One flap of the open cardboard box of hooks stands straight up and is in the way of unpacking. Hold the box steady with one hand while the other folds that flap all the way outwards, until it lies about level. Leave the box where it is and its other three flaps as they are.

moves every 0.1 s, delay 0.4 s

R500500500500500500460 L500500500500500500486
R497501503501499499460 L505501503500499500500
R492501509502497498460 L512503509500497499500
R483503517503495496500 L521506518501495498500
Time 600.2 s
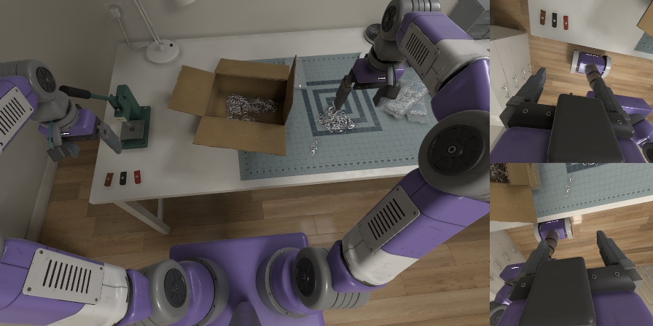C564 R572629358500600500600500509094e567562283 L408636327500600500600500509094e423559256

R475504524504494495460 L529509528501493498500
R469506529504493494460 L534512535501492498500
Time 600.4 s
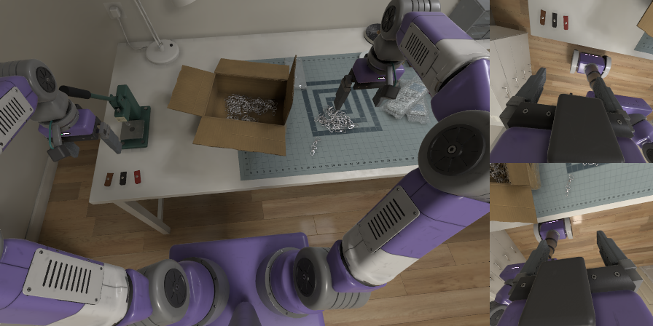C564 R572629358500600500600500509094e567562283 L408636327500600500600500509094e423559256

R467506531505493494460 L535514539501492497500
R466507531505493494460 L534516541501492497500
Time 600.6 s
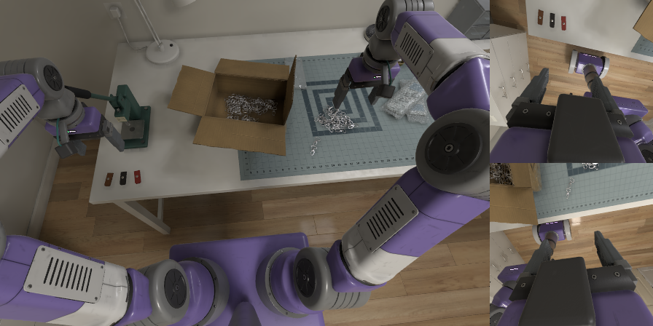C564 R570630360502600502599498512079e567563284 L411637330501600500599499512080e423559258

R465507530505493493472 L533517542501492497500
R465509530505493493500 L531518543501491497500
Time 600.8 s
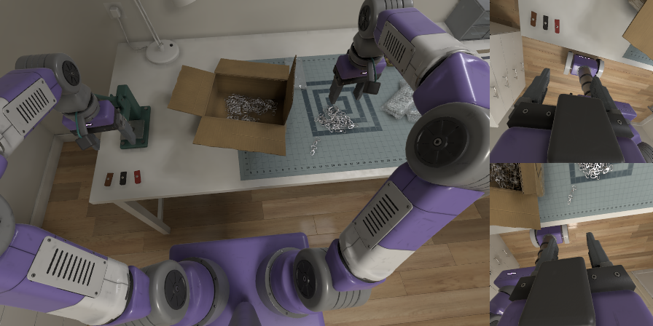C564 R564631366506600505598493516050e565563287 L418639336502600501599498517080e423560262

R466510531505492494500 L529520543502491498500
R467511531505492494500 L528522543502492498500
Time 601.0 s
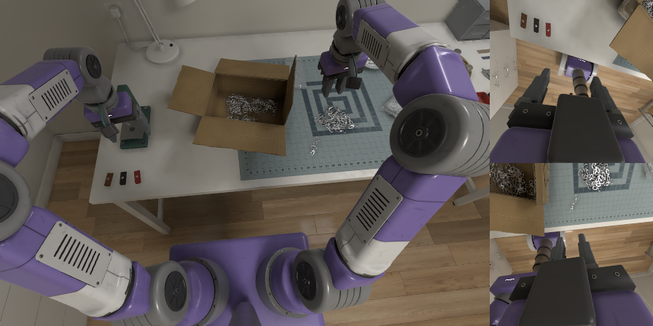C564 R557632372510599509597488521021e562565292 L425642345504600502597496523080e424562269

R467512530506493494500 L527523543502492497500
R468514530506493494500 L525525542501492497500
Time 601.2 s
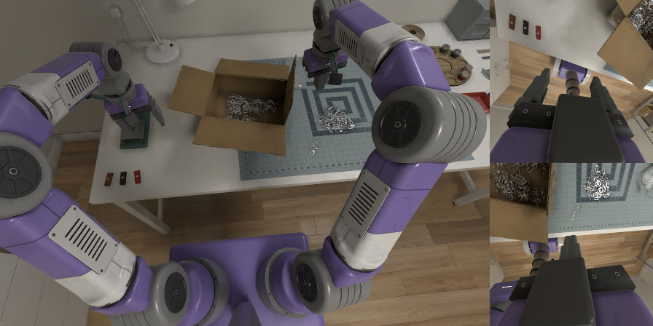C564 R550634379515598513595482526000e557567297 L432646354506600502595494529080e425565278

R469517530505493494500 L524527541501492498500
R472522530505492494500 L523531540502492498500
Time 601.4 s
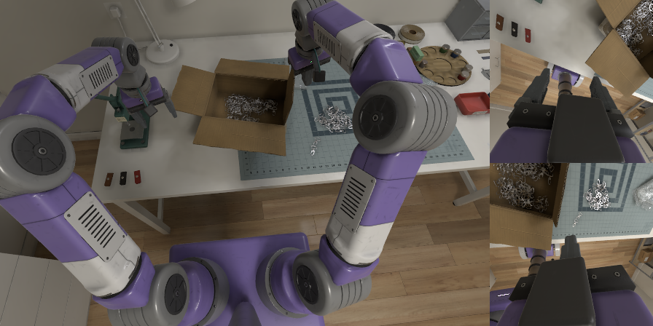C564 R542636386518597517592477531000e553569302 L439650363507600504593492535080e427569287

R476526529505492494500 L522535538502492497500
R483527525505493494500 L517536530502491497500
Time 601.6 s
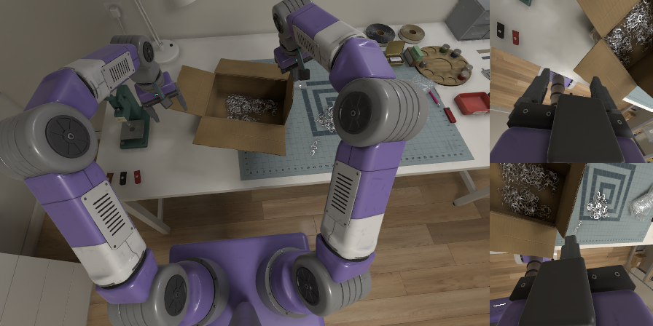C564 R534639394523594524589470535000e545574310 L446657374510599505590489542080e432577300

R491526520505493494500 L512533522502491498500
R497521513505493495500 L507526513502493498500
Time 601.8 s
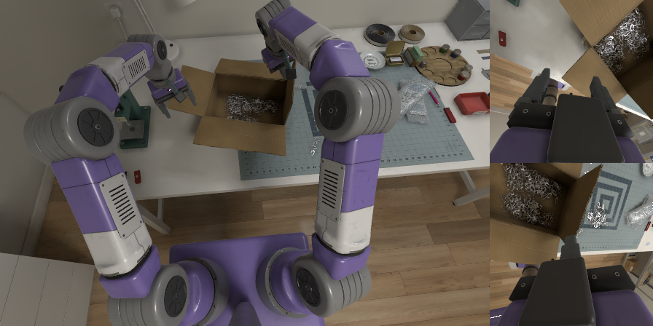C564 R529643399525593527586466538000e542576312 L450661381510599506588488546080e434580304

R501515507504495496500 L504518506501495498500
R501508503 L501510502
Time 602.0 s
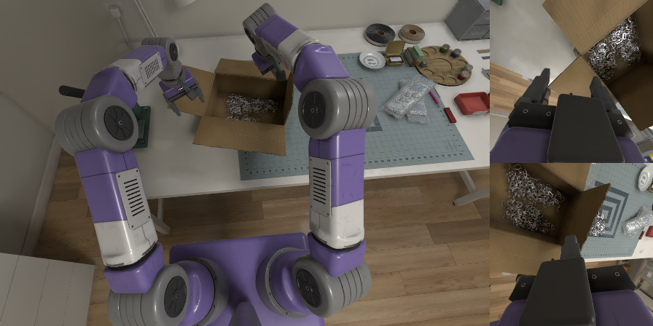C564 R524648405527591531582461542000e536581317 L455669388512599507585486551080e437588311

L499504501501499500500
hold
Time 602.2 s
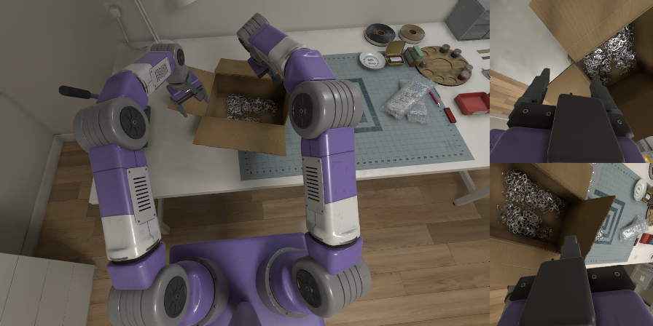C564 R523655409530588537577455545000e533586320 L457677393514599509580484557080e440595316

R501500500
hold
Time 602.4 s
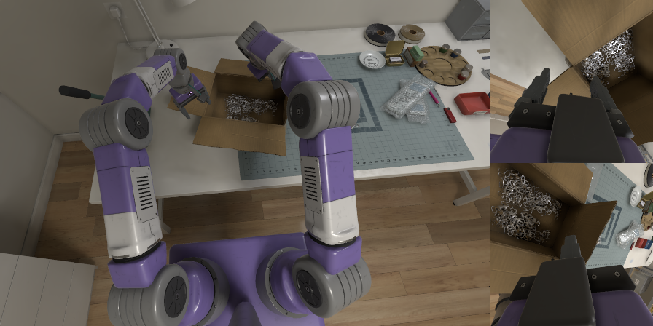C564 R523657410531587539576453545000e532586320 L458679393514599510579483559080e440596317

hold
L501512501500500500478
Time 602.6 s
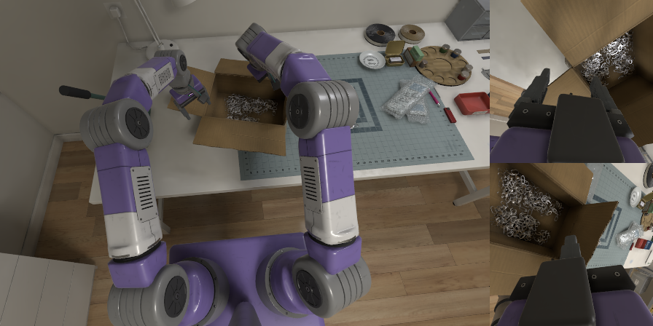C564 R523657410531587539576453545000e532587320 L458680393514598510579483559080e440597317

L502525503
R500500500 L504537504
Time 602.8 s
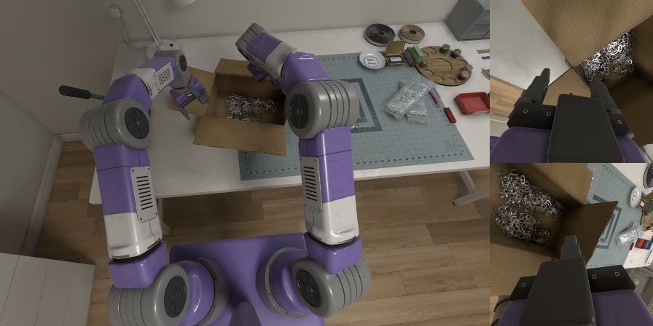C564 R523657410531587539576453545000e532586320 L457680394514598511579482559080e440596317

L505542505
L505539504500501500500
